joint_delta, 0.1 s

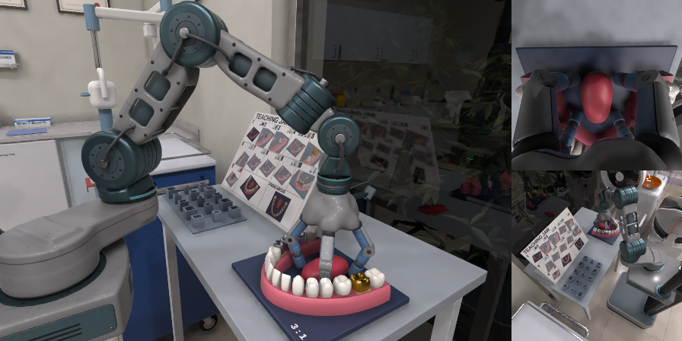R joints -33 71 30 100 0 50 98, 517 -158 28, 0 0 -100, -72 -70 0, 82, tips 0 -51 157, 50 0 158, 0 50 158, -50 0 157. Torso joints 590. Base. Camera 142 -542 383, 46 83 -30, 87 -49 0

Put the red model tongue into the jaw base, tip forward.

R503497481496500523500499t500500500i501500500m500501500r500500500 B500500500
